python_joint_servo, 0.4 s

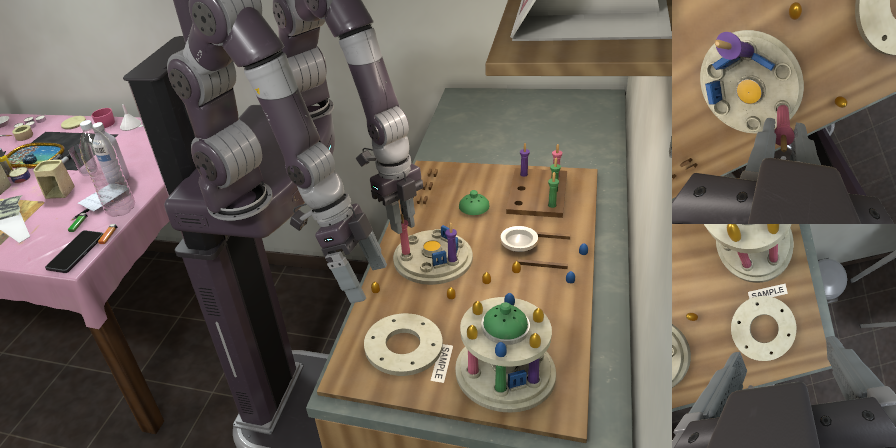R joints 22 -3 32 132 1 -5 -20, 348 -306 197, 37 -15 -92, -7 -99 13, 94. L joints -40 21 33 101 1 20 -1, 342 -50 126, 6 -5 -100, -64 -77 0, 22. Torso joints 804. Base. Camera 673 -1109 944, -34 74 -58, 94 31 -14
right.servo_j([0.384, -0.047, 0.555, 2.305, 0.012, -0.081, -0.352])
right.gripper.move(0.094)
left.servo_j([-0.700, 0.372, 0.570, 1.768, 0.012, 0.353, -0.009])
left.gripper.move(0.022)
torso.move(0.804)
base.move(0.000, 0.000, 0.000)

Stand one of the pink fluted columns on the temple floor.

left.servo_j([-0.698, 0.376, 0.572, 1.767, 0.007, 0.351, -0.007])
left.gripper.move(0.016)
